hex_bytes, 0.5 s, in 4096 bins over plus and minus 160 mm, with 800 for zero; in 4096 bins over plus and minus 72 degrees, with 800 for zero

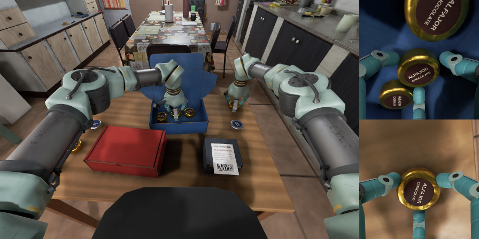R 291 498 603, 13 98 16, 68 3 -73, 53, tips 0 -35 146, 29 17 146, -30 17 145. L -19 493 541, 4 98 19, -90 -5 43, 61, tips 0 39 147, 33 -19 146, -33 -19 146. Base. Head 0 45. Camera 518, 0 71 70, 100 0 0

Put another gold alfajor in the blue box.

8AC7F14BC8057FD810BC280080080080080080080080080089D8A33BE8088137FF907800800800800800800800800800800800800800800
